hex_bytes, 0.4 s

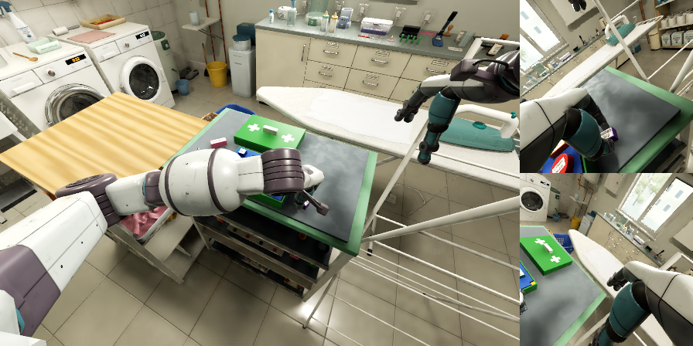R 348 298 367, 0 100 0, 14 0 99, 119, tips 21 -14 152, 30 130 154, 6 130 155. L 132 530 337, 0 100 0, -62 0 -78, 7, tips 21 -40 154, 23 -80 155, 8 -54 93. Camera 574, 0 77 64, 100 0 0

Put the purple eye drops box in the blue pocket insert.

80080080080080080000080080080080080080080080080066188252F8BD83E742FFF81379E7DC80A8577DD80180E7CA
